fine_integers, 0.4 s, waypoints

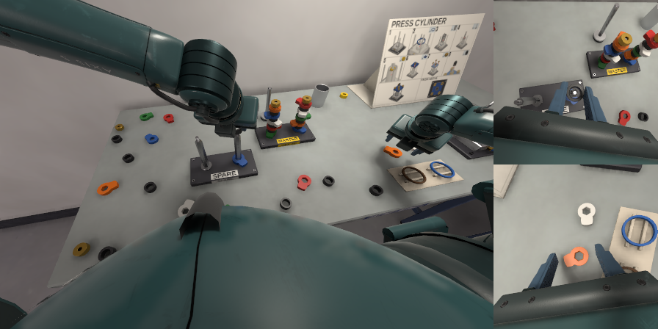R 359 -571 44, 27 -50 -82, -88 -48 0, 67. L 417 -51 160, 55 -21 -81, -35 -94 1, 29. Base. Head -11 53. Camera 101 -15 426, 59 -12 -80, -20 -98 0
35873,-57082,4390,23511,-13978,7408,6665,41699,-5146,16049,28441,-5039,9126,2900,0,0,0,-1991,9315

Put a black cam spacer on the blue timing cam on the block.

36071,-57129,4068,23584,-13884,7427,6665,41774,-5191,10370,28425,-5065,9118,36,-19,-4,1,-2005,9293
